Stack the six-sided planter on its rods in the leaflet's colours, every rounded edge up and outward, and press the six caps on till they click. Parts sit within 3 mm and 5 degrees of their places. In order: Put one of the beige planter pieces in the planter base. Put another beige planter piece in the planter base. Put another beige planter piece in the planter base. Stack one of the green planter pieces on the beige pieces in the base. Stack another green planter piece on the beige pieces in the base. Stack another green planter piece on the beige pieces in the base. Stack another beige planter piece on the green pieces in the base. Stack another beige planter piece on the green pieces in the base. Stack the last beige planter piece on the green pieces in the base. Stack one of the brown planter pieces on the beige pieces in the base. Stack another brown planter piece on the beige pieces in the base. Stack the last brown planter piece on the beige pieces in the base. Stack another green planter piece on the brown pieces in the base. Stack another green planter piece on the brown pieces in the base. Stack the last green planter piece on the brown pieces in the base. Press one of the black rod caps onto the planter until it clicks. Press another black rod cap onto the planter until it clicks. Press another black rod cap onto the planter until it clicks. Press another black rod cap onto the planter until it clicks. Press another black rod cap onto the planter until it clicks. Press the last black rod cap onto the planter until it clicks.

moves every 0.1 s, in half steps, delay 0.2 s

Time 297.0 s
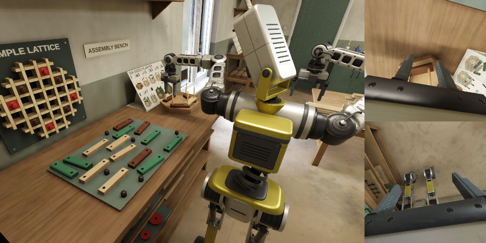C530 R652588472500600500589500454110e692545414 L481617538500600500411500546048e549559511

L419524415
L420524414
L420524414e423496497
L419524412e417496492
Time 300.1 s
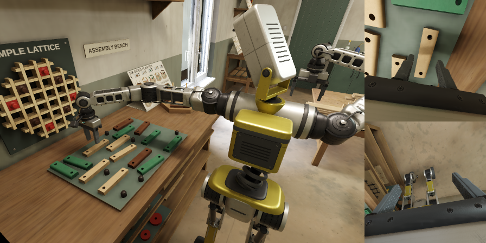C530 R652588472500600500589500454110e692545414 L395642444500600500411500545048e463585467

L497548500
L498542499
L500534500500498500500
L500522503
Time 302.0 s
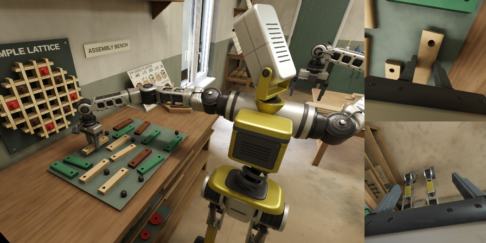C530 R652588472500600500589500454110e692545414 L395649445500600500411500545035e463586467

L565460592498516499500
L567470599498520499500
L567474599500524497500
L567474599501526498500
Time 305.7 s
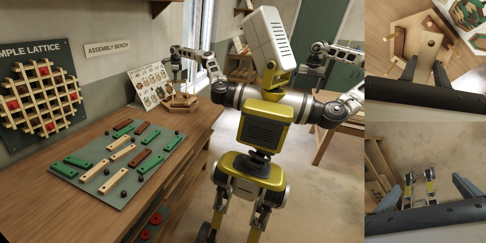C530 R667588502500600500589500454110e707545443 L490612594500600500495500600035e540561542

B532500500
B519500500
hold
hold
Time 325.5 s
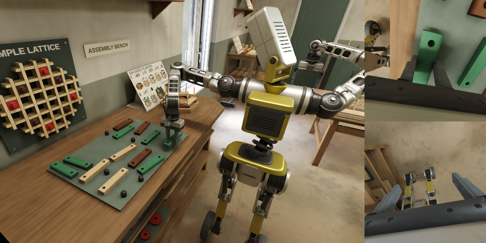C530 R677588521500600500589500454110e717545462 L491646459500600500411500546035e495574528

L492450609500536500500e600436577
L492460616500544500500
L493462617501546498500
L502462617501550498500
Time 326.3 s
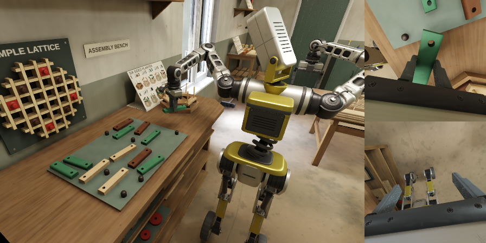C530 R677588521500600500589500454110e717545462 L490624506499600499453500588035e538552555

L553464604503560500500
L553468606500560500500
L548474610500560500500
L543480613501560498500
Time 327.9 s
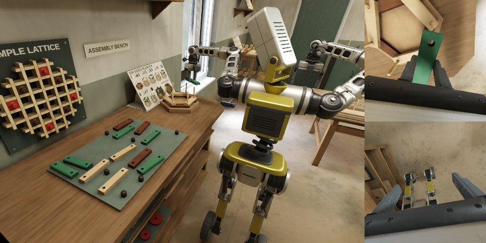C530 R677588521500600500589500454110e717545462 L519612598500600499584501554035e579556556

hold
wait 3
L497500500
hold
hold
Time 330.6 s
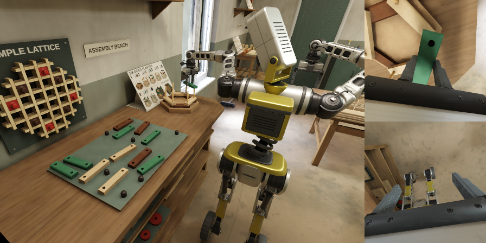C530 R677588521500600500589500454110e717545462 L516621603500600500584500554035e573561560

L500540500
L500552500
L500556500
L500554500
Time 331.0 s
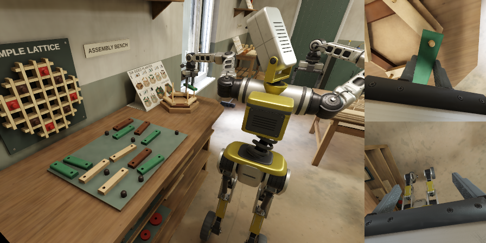C530 R677588521500600500589500454110e717545462 L516627603500600500584500554035e573563560

L500548500
L500536500
L500522500500500500513
L500510500
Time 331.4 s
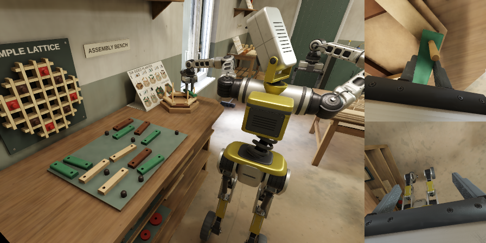C530 R677588521500600500589500454110e717545462 L516638603500600500584500554035e573569562

L500504500
hold
hold
hold
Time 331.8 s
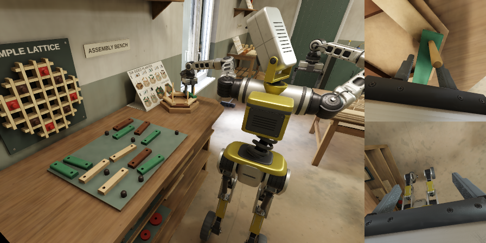C530 R677588521500600500589500454110e717545462 L516640603500600500584500554048e573570562

L500470500
L500438500
L500410500
L499396494
L485410465500492500500
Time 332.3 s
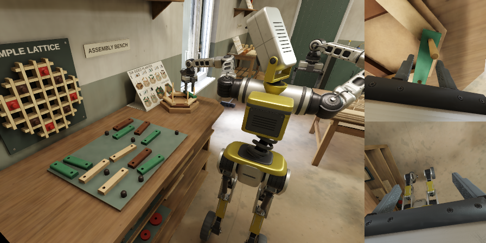C530 R677588521500600500589500454110e717545462 L516633603500600500584500555048e573567561

L469438429500482500500e507452482
L458470405500472500500
L454492394500464500500
L452500390497458500500
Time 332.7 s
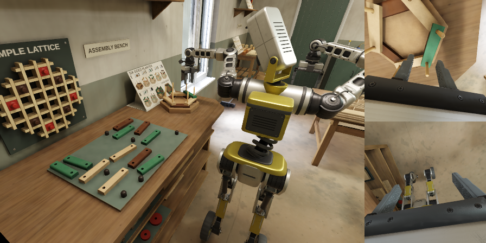C530 R677588521500600500589500454110e717545462 L512615596500600500580500560048e574556558

L452500390497452500500
L452504387500448500500
L452506387500446500500
L452510390497444500500
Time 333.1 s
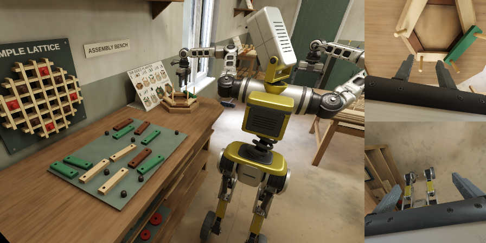C530 R677588521500600500589500454110e717545462 L502613572500600500558500582048e573553557

L454518391497442500500
L454524391500442500500
L452528393500442500500
L454534394499440502500
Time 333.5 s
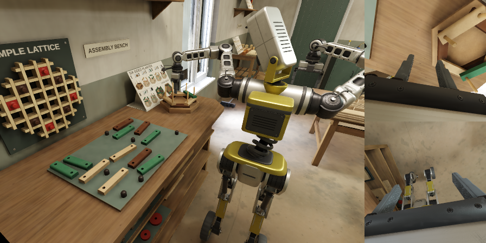C530 R677588521500600500589500454110e717545462 L492616547500600500518500598048e563552558

L454538394499440502500
L455538395500442500500
L455538395498444499500
L453538396497444500500
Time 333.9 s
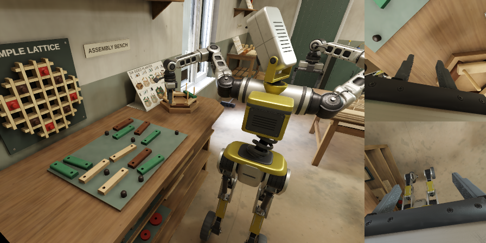C530 R677588521500600500589500454110e717545462 L482623523500600500473500596048e544555558

L453538396499446502500
L455538395499450502500
L457538397500454500500
L457538400500460500500
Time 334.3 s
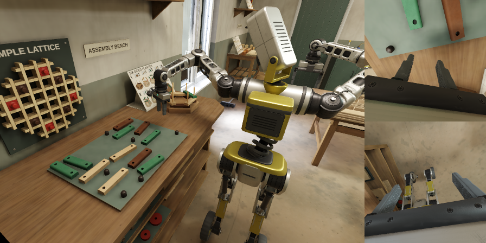C530 R677588521500600500589500454110e717545462 L472632500500600500435500576048e521561551

L460536406499464502500
L469526427499474502500
L477516451500484503500
L487508477
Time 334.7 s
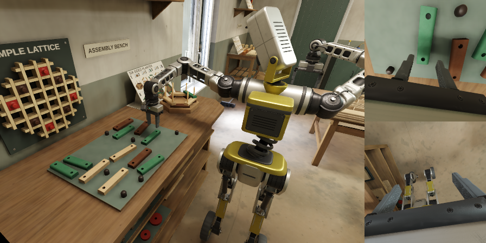C530 R677588521500600500589500454110e717545462 L462640478501600500414501551048e502570537

L497502495500498500500
L500500500
hold
L500504500
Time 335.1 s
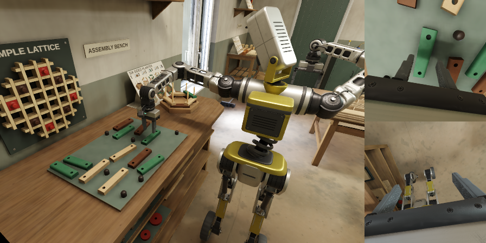C530 R677588521500600500589500454110e717545462 L460642471500600500410500545048e497574532

L502520501
L503538500
L501546498
L500544500
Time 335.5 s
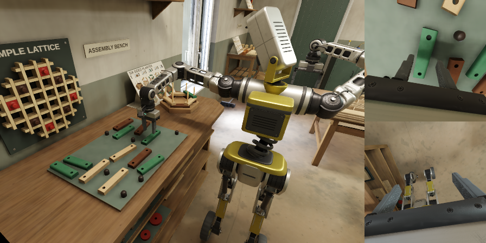C530 R677588521500600500589500454110e717545462 L460644471500600500410500545048e497575531

L500534500
L500522500
L500512500
hold
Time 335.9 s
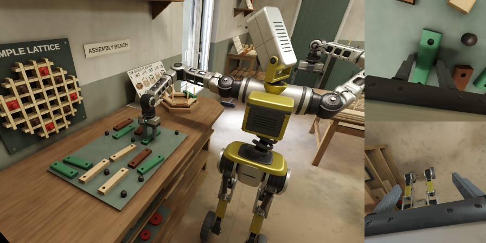C530 R677588521500600500589500454110e717545462 L460653471500600500410500545048e495576530

hold
hold
L500498500499500502478
hold
hold
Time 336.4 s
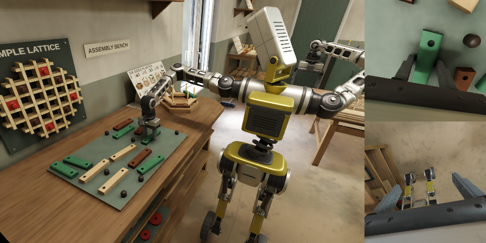C530 R677588521500600500589500454110e717545462 L460655471500600500411500545048e495576529

hold
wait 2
L500470500
L501438506
L507420533
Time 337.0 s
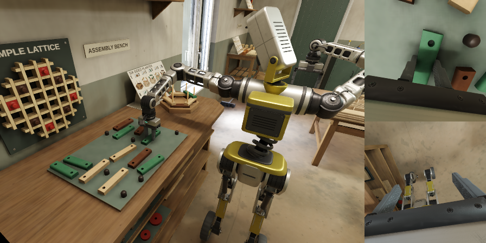C530 R677588521500600500589500454110e717545462 L460655471499600499411500545035e495576530

L512416566
L513428592
L516446608
L517456613
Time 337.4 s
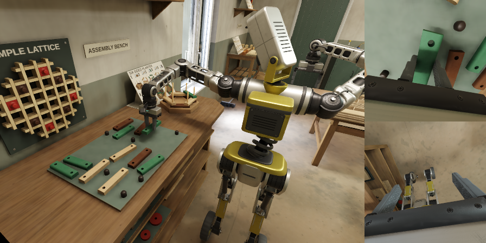C530 R677588521500600500589500454110e717545462 L461639478499600499411499545035e502570537

L519458615
L517458616
L517456616
L516456615501502498500
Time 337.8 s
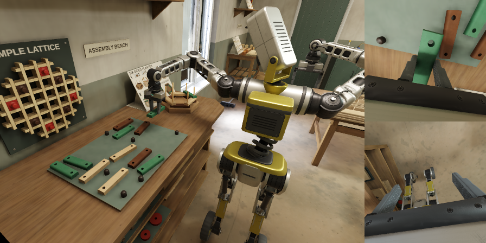C530 R677588521500600500589500454110e717545462 L465628503499600499410500545035e519562550

L516458615
L517462616
L519466617
L519474620
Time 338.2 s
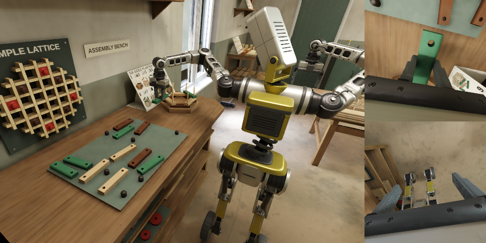C530 R677588521500600500589500454110e717545462 L468618528499600499411500545035e535559557

L518482622
L518490622
L518496622
L518498622
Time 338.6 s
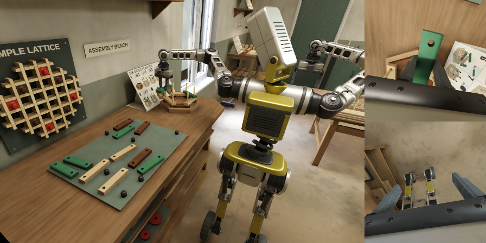C530 R677588521500600500589500454110e717545462 L472612555500600499411500545035e545559560

L518500622
L516500618
L515500609
L511500588
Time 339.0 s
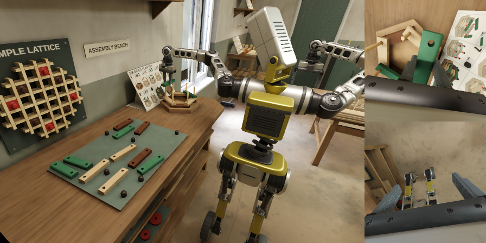C530 R677588521500600500589500454110e717545462 L477612582499600499411500545035e545562561

L508500560
L502500530
hold
hold
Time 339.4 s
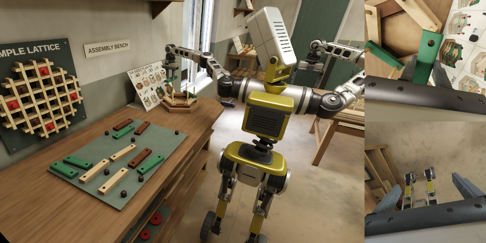C530 R677588521500600500589500454110e717545462 L480612602499600499411500545035e538565560

L498498499500502500500
hold
hold
L493510487
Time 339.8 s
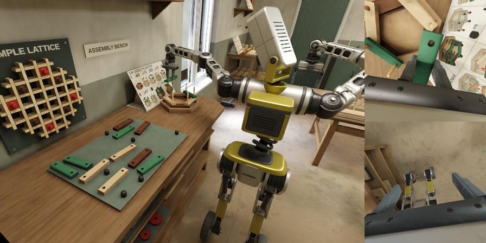C530 R677588521500600500589500454110e717545462 L480612603500600500411500546035e537565559

L486520476
L487522477
L491520483
L495518491
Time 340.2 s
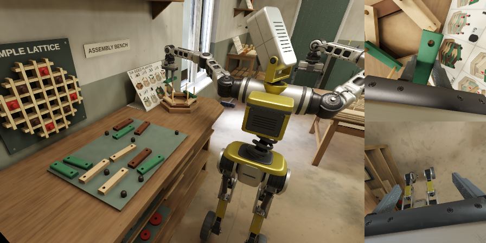C530 R677588521500600500589500454110e717545462 L478614600500600500411500546035e538566560

L498516496
L500514500
L500512500
L500512500
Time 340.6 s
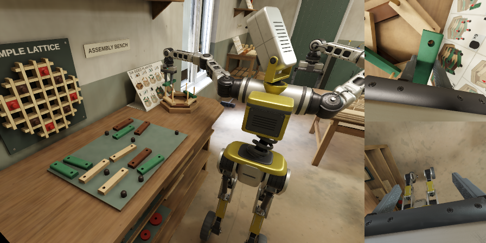C530 R677588521500600500589500454110e717545462 L477618598500600500411500546035e538568560

L500510500
hold
hold
L500500500
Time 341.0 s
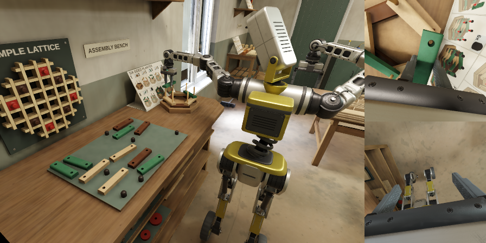C530 R677588521500600500589500454110e717545462 L477621598500600500411500546035e539569561

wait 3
L500520500
L500540500
L500552500
L500554500
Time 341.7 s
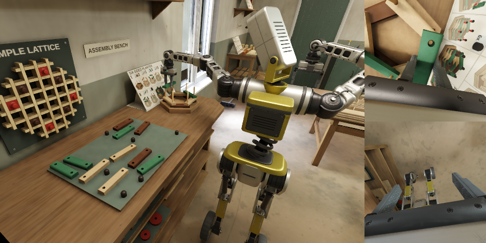C530 R677588521500600500589500454110e717545462 L477623598500600500411500546035e539570561

L500552500
L500548500
L500536500
L500522500500500500513
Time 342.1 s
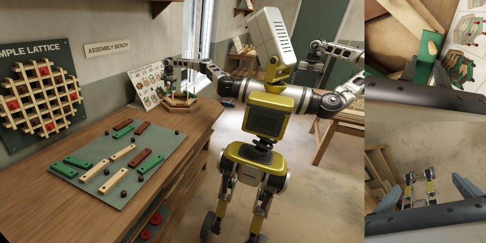C530 R677588521500600500589500454110e717545462 L477634598500600500411500546035e539576562

L500510500
L500502500
hold
hold
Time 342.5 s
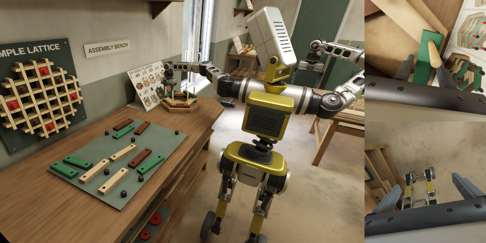C530 R677588521500600500589500454110e717545462 L477640598500600499411500546048e539579562

hold
L500472500
L500440500
L500410500
L498396493
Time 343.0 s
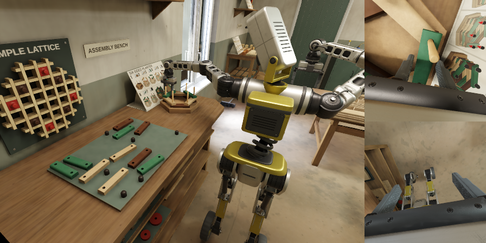C530 R677588521500600500589500454110e717545462 L476636598500600500411500546048e539577562

L483412466
L467438435
L454470410
L449494398
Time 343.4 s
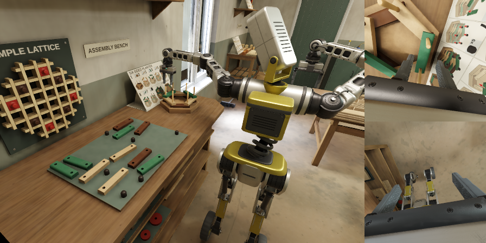C530 R677588521500600500589500454110e717545462 L474616593500600500411500546048e539567560

L445510392
L445516392500502500500
L448520395
L447524396
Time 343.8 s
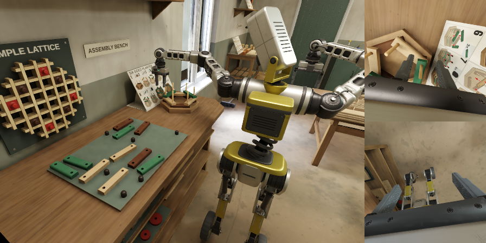C530 R677588521500600500589500454110e717545462 L463615570500600500411500546048e535563558

L449530398
L449532398
L449532398
L449534398499502502500
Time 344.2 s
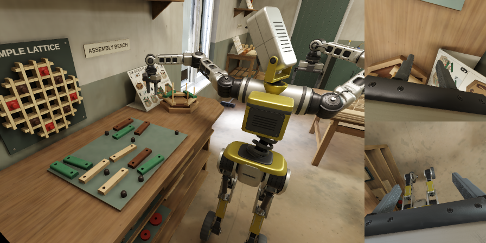C530 R677588521500600500589500454110e717545462 L451621547500600500412500547048e525564554

L449534398
L449534398
L449534398
L449532398
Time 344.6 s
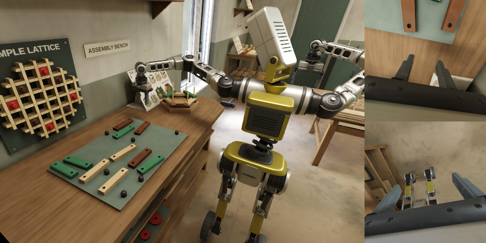C530 R677588521500600500589500454110e717545462 L440628524500600500412500548048e511567546

L447532399
L449534400
L450534402
L455530408502502501500
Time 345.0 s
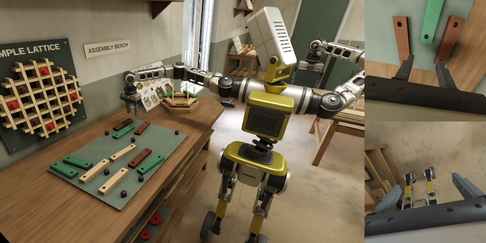C530 R677588521500600500589500454110e717545462 L429636502500600499412500548048e497575532

L465522429
L475514452
L486508476
hold
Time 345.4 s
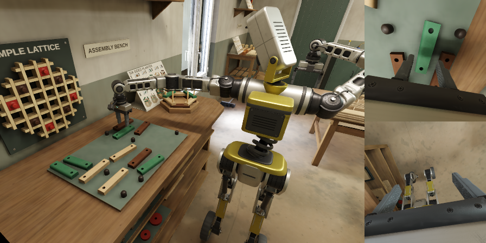C530 R677588521500600500589500454110e717545462 L420642484500600500413500549048e487586513

hold
hold
hold
L500520500
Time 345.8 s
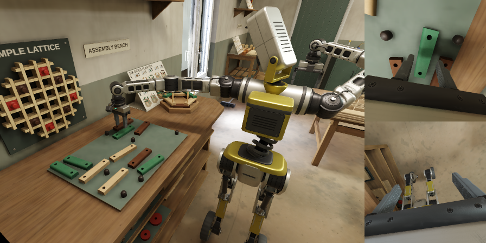C530 R677588521500600500589500454110e717545462 L419642482500600500413500549048e486587509

L502540501
L502546501
L500542500
L500534500
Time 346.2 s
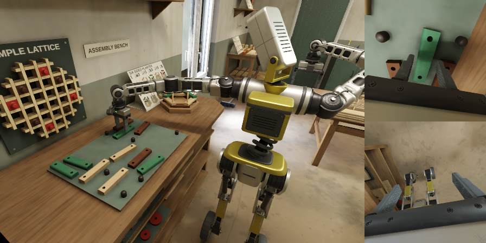C530 R677588521500600500589500454110e717545462 L419648482500600500413500549048e486588509

L500524500
L499512502
hold
hold
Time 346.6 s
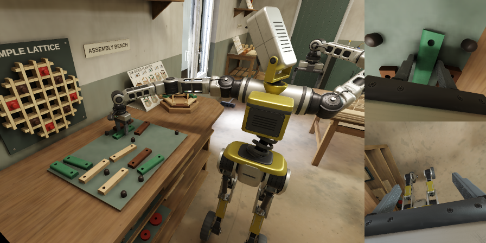C530 R677588521500600500589500454110e717545462 L419655482500600500413500549048e486590508

hold
L500500500500500500478
hold
hold
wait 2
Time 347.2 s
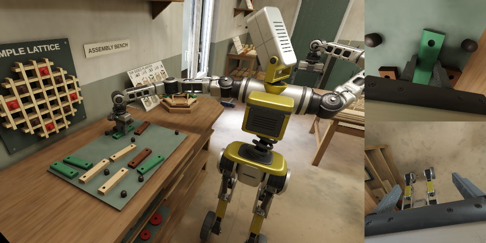C530 R677588521500600500589500454110e717545462 L419655482500600500413500549035e486591508

hold
L500470500
L505438504
L524420524500502500500
L545418546500506500500
L564432567498514499500
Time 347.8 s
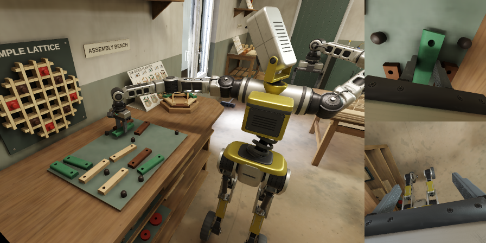C530 R677588521500600500589500454110e717545462 L419648482499600500413499548035e486588510

L579450578498520499500
L584458584498526499500
L585460586500530497500e580450586
L584462584500532497500e584464577
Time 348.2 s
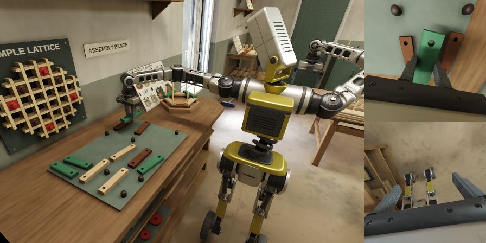C530 R677588521500600500589500454110e717545462 L432633496499600500417499556035e496576531

L584462584498534499500e589464568
L584462584498536499500
L584462584501538498500
L584462584501538498500
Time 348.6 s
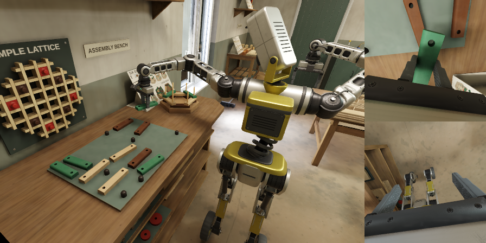C530 R677588521500600500589500454110e717545462 L451625514499600500433499574035e515566548

L585462586498538499500
L585468586498536499500
L585474586500534497500
L587482587501534498500
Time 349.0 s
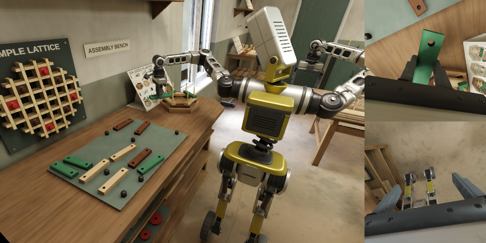C530 R677588521500600500589500454110e717545462 L469616533499600500457500590035e537560558

L587488587501532498500
L584494584500528500500
L577498580498524499500
L563500563500516497500
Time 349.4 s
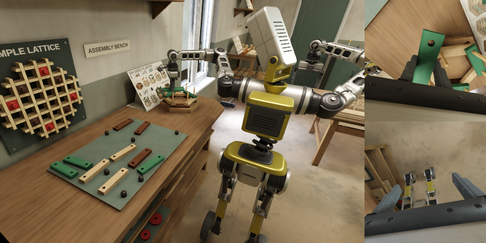C530 R677588521500600500589500454110e717545462 L488612552499600500481500598035e560558561

L543500542501510498500
L521500522
hold
hold
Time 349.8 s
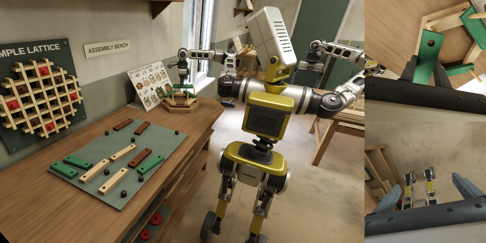C530 R677588521500600500589500454110e717545462 L502612566500600500494500600035e574560559

hold
hold
L481510498
L466524498
